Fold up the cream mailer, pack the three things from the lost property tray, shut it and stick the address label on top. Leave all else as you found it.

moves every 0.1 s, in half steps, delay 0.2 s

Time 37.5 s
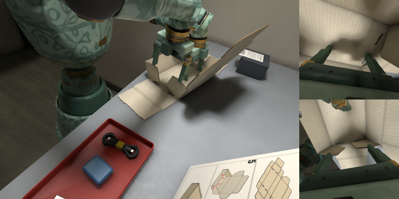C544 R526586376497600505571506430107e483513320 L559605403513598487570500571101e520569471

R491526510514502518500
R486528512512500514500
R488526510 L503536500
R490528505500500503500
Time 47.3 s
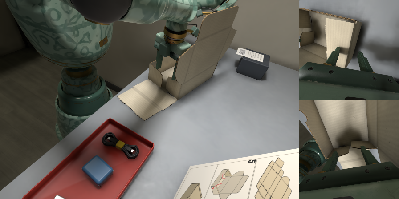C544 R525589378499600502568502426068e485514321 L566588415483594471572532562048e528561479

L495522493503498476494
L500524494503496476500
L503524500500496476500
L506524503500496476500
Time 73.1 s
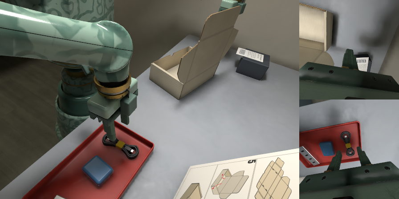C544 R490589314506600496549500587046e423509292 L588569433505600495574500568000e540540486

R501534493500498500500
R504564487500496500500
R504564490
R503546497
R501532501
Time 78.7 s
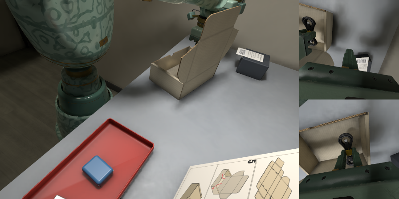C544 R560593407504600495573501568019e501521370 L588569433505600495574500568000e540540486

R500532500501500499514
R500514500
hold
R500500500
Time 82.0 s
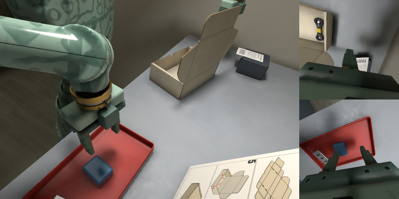C544 R480589301506600496563499578064e408512293 L588569432505600495574500568000e540540486

R495502487
hold
hold
R500532494
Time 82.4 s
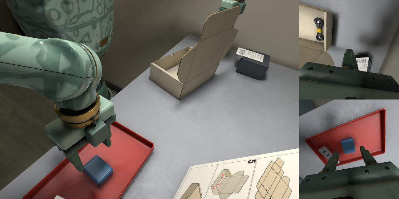C544 R478589296506600495563500578064e406513293 L588569433505600495574500568000e540540486

R502562489
R502562491
R503546497e517514499
R501530499e513510498
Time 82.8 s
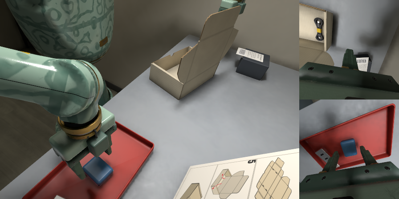C544 R478599295505600495563500578064e410514293 L588569432505600495574500568000e540540486

R500522500e510502498
Re506502500
R500502500
hold
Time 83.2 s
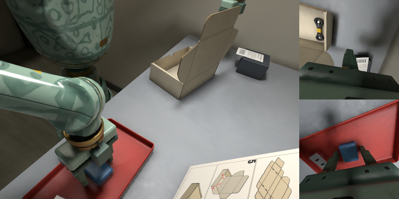C544 R479604295506600495563500578064e412515292 L588569433505600495574500568000e540540486

R500500500500500500495
R500500500
R500500500500500500495
hold
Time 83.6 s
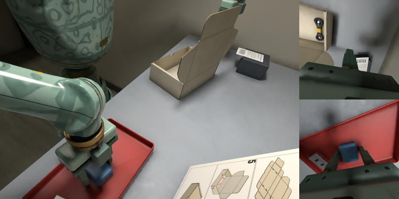C544 R479604295506600495563500578059e412515292 L588569433505600495574500568000e540540486

R499498501500500500495
hold
R500500500500500500495
hold
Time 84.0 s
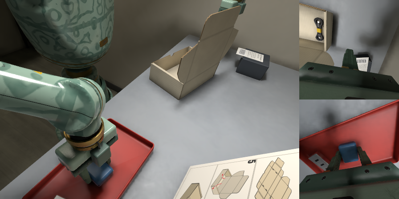C544 R479604295506600495563500578049e412515292 L588569433505600495574500568000e540540486

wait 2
R506456517500502500495
R519416539
R533414568500504500500
R547432594500506503500
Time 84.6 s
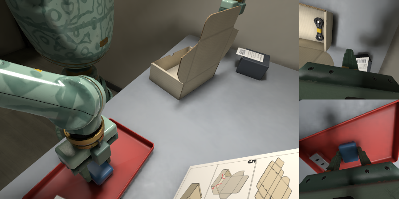C544 R480598297506600495563500577047e411514292 L588569432505600495574500568000e540540486

R555446609500506503500
R558454615500506500500
R558462618500506500500e611472509
R561470620501506501500e624474521
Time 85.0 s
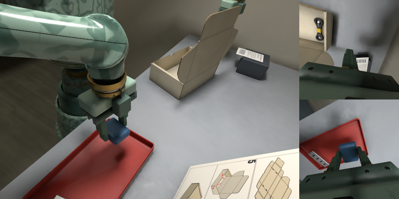C544 R491584317505600494567501575047e427510292 L588569433505600495574500568000e540540486

R564480623503506500500e632482536
R564490623501506499500
R565496622501504499500
R568496624501504499500
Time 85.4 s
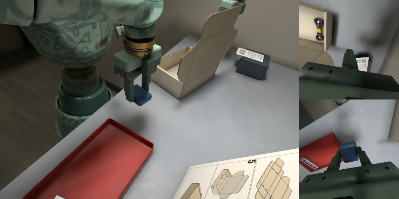C544 R504579343504600494570501571047e455505299 L588569433505600495574500568000e540540486

R574498621501504499500
R579500615501504499500
R590502606
R598502600501502499500
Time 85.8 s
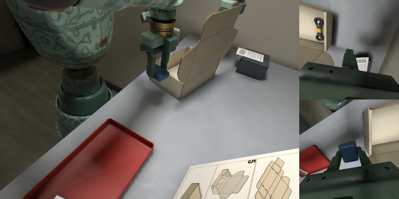C544 R519578368504600494572502569047e480506316 L588569433505600495574500568000e540540486

R601506594503502497500
R598510589
R577514567
R552516544
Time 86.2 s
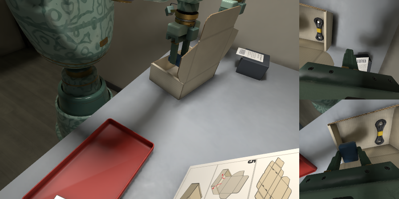C544 R540579389504600494574501568047e495509340 L588569433505600495574500568000e540540486

R528510520
hold
R503500500
hold
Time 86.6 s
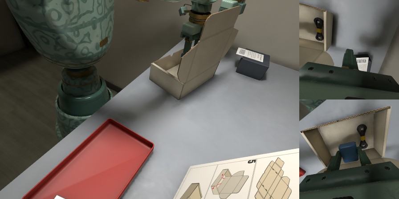C544 R549582397505600494574500568047e498511348 L588569433505600495574500568000e540540486

R500506500
R500542497
R500580497
R499592499
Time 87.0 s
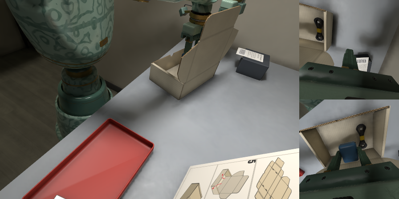C544 R550583397505600495573500568047e498514349 L588569433505600495574500568000e540540486

R500580500e496558510
R499554501
R497532500500500500510
R500514500500500500509
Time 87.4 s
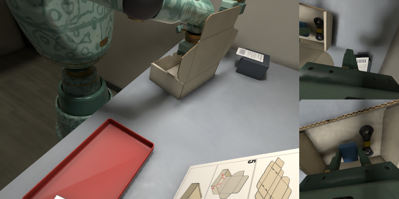C544 R549601397505600495573500568047e498525351 L588569433505600495574500568000e540540486

hold
R500500500
hold
hold
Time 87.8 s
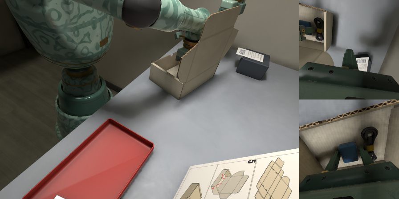C544 R549604397505600495573500568056e498526352 L588569433505600495574500568000e540540486

hold
R499454501
R496408502
R494390503
R489400498500502500494
R456434471500508500500
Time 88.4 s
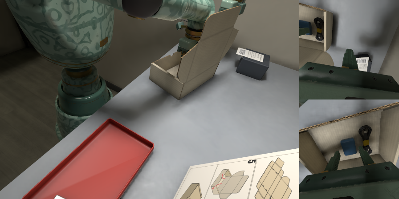C544 R549589397505600495573500568056e498516349 L588569433505600495574500568000e540540486

R419470440500516500500
R400490423501522501500e450494392
R396494418501524501500
R399496418500532500500
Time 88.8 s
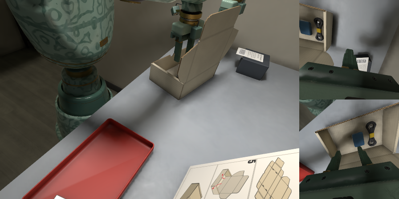C544 R535580387506600495580499560050e491510332 L588569432505600495574500568000e540540486

R400496417501542499500
R405498411503556500500
R412500406503566500500
R426504400501572501500
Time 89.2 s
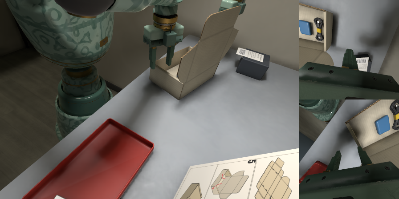C544 R514579369506600495594496533050e474510311 L588569433505600495574500568000e540540486

R440508394501576501500
R452512389501578501500
R461514383500578503500
R463514380500578503500
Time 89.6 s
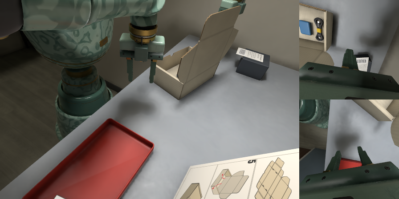C544 R500580347503600495598496479050e451512297 L588569433505600495574500568000e540540486

R465516381500576503500
R466516383500576503500
R468514381500578503500
R466514380500576503500
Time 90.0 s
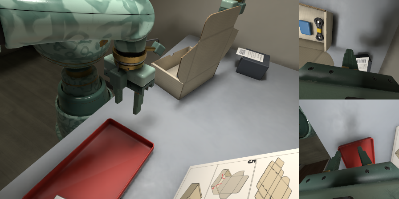C544 R493583322498600495571498430050e430514292 L588569433505600495574500568000e540540486

R468514381501576501500
R466514383500576500500
R466514383499576501500
R468514384500576503500
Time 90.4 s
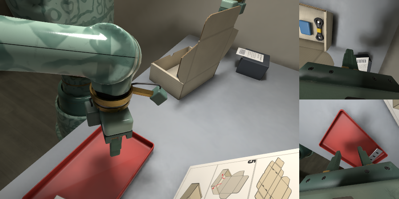C544 R485586296495600499522500402050e417515292 L588569433505600495574500568000e540540486

R469514388500572503500
R478510412499556501500
R484506440500538500500
R492504471500520500500
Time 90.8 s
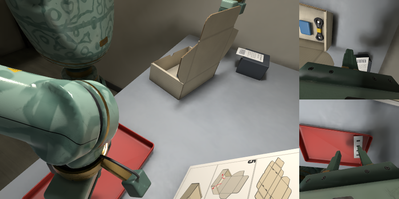C544 R478589274494600502471500404050e415516292 L588569432505600495574500568000e540540486

hold
hold
hold
R500498500
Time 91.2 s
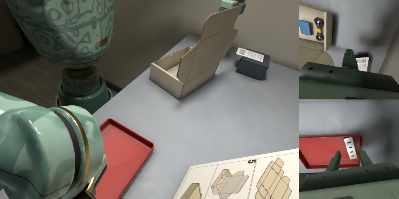C544 R477589270494600503463500407050e415516292 L588569433505600495574500568000e540540486

R501504499
R503532497
R506560497500498500500
R504562498
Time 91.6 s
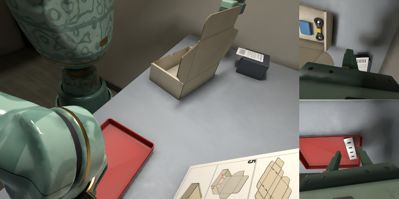C544 R478592269494600503463500407050e416517292 L588569433505600495574500568000e540540486

R500546500
R496530502
R497520500
R500510500
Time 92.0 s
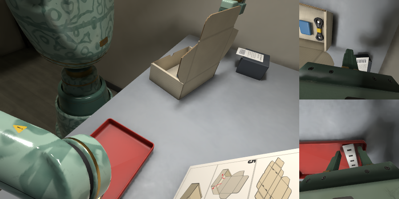C544 R478603269494600503464500407050e419520292 L588569433505600495574500568000e540540486

hold
hold
R499498501500500500495
hold
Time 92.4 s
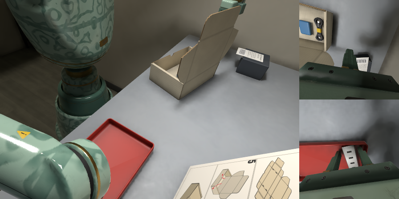C544 R478604269494600503464500407050e419521292 L588569433505600495574500568000e540540486

R499500499500500500495
hold
R500500500500500500495
hold
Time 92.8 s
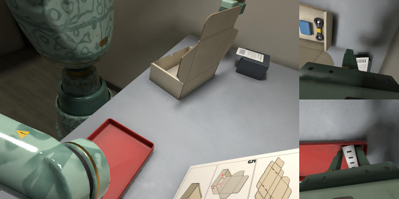C544 R478604269494600503464500407042e419521292 L588569433505600495574500568000e540540486

R500500500500500500495
hold
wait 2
R502458515499488499495
R504420531499474499500
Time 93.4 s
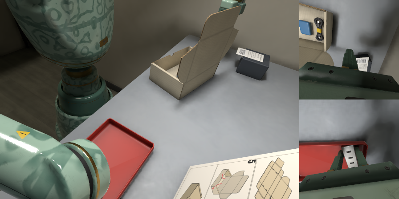C544 R478604269494600503464500407036e419521292 L588569433505600495574500568000e540540486

R508420553497454497500
R515444573497436497500
R520462585497426497500
R520468591497422497500
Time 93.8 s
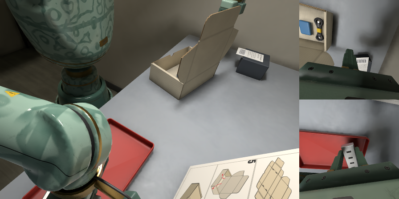C544 R479591278495600499488498401036e414517292 L588569433505600495574500568000e540540486

R518470593498420496500
R520470591498420496500e513490498
R521472592498420496500e521488498
R524474598497420497500
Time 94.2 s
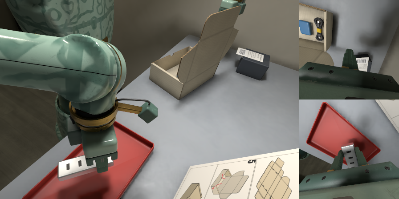C544 R484584297500600495545496411036e414515292 L588569433505600495574500568000e540540486

R530480606499424499500
R539486611497428500500
R548492620497430503500
R552496624499434504500e623494517
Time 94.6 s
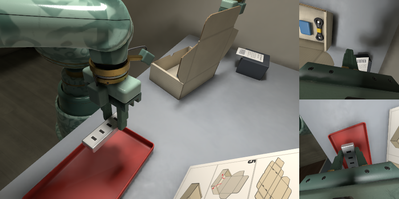C544 R490579318505600494586493450035e426514292 L588569433505600495574500568000e540540486

R554498628499434504500e632490531
R554498628497434503500e634488546
R554498628497434503500
R555498626497434503500
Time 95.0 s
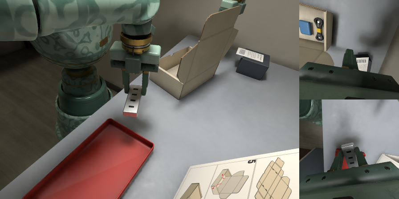C544 R502578345504600494600496499035e454512298 L588569433505600495574500568000e540540486

R564498623500436503500
R572500617500440503500
R584506607499450501500
R591512593499458501500
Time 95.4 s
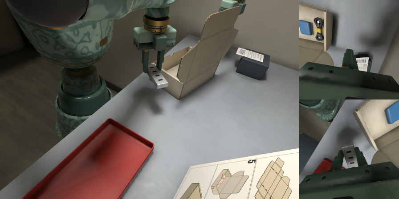C544 R515578372504600494589499546035e480510316 L588569433505600495574500568000e540540486

R575516569500474500500
R550516543501490499500
R526510519503498497500
hold
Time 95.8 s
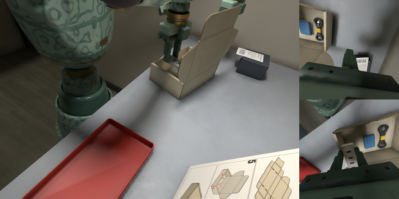C544 R532581389504600494574501567035e492511334 L588569433505600495574500568000e540540486

R503500500
hold
R500506500
R499542499
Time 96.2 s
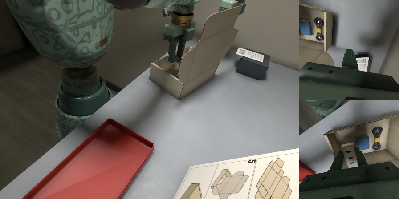C544 R534582391505600495573500568035e493512334 L588569433505600495574500568000e540540486

R499580499
R500590500
R500578500e499554507
R500554497e499542504
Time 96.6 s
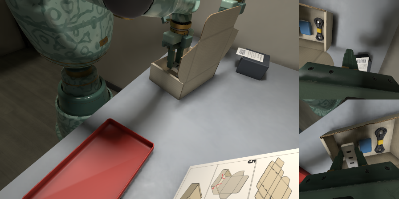C544 R534593391505600495574500568035e493520336 L588569433505600495574500568000e540540486

R499532499500500500510
R500512500500500500509
R499504501
hold
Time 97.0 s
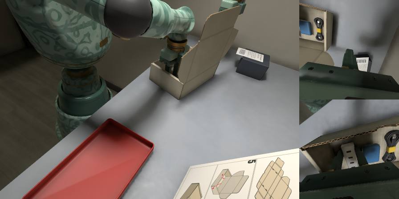C544 R534604390505600495574500568045e493526337 L588569432505600495574500568000e540540486

hold
hold
R499454501
R497410503
R497392503
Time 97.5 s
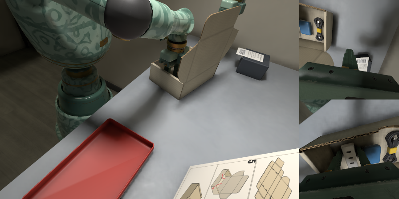C544 R533603391504600495574500568044e493524336 L588569433505600495574500568000e540540486

R499392501499500499460
R508392494501498493460
R518392489504498487473
R522394485505498486500e482448478
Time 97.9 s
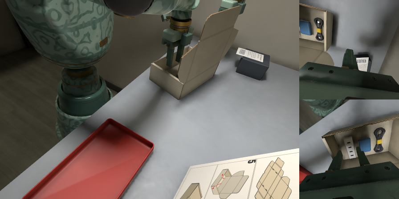C544 R534580391506600495573499568012e492509333 L588569433505600495574500568000e540540486

R523394486505498486500
R526392489508498485500
R528392490511498488500
R531396487512498490500
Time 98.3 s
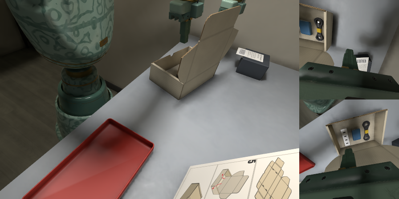C544 R539557388517598499572488569000e488497329 L588569433505600495574500568000e540540486

R536404484514498491500
R544418475515498492500
R552434466514500494500
R552456464511500497500
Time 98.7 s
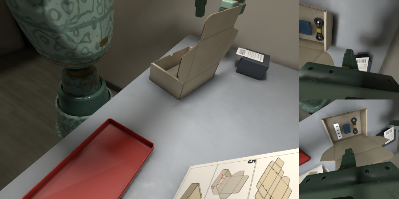C544 R546535385525597509569476568000e484490327 L588569433505600495574500568000e540540486

R542476468508500497500
R523492481
R507498493
hold
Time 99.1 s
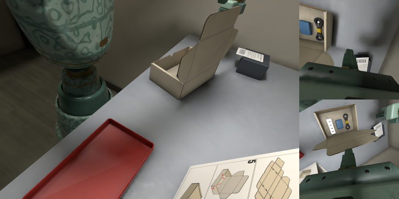C544 R556527377527595516569469566000e484489327 L588569433505600495574500568000e540540486

hold
R499514504
R499528504
R499528504
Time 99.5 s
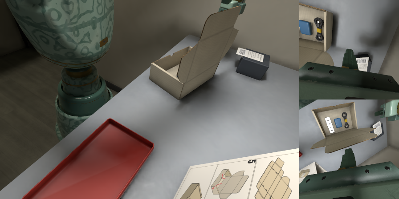C544 R556528377527595516569469566000e484490327 L588569433505600495574500568000e540540486

R499518501
R494512503
R490510508
R484512515
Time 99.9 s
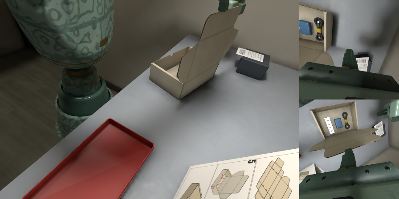C544 R556533378528595516569469566000e484492326 L588569433505600495574500568000e540540486

R478514521499500501500
R474518525492500503500
R470526530482502502500
R468538533472502501500e517488532
